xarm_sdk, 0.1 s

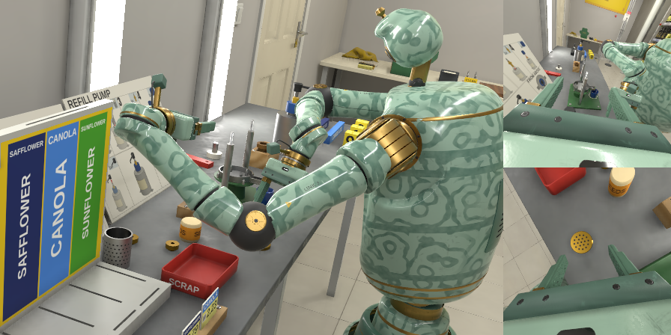R 353 181 69, 11 49 -86, 98 -20 1, 76. L 524 297 269, 3 -99 -13, -100 -3 -1, 85. Base. Camera -173 1468 639, 39 -86 -32, -88 -46 15
right.set_servo_cartesian([352.6, 181.4, 68.6, 179.5, -30.1, 78.5])
right.set_gripper_position(588)
left.set_servo_cartesian([523.7, 297.5, 268.6, -176.9, -82.6, -91.2])
left.set_gripper_position(656)
base.move(0.0, 0.0, 0.0)

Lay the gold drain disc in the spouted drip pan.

right.set_servo_cartesian([345.1, 198.7, 54.9, 179.7, -31.7, 82.9])
left.set_servo_cartesian([525.2, 316.6, 253.0, -178.3, -77.6, -76.8])
left.set_gripper_position(617)
base.move(0.0, -0.2, 0.0)
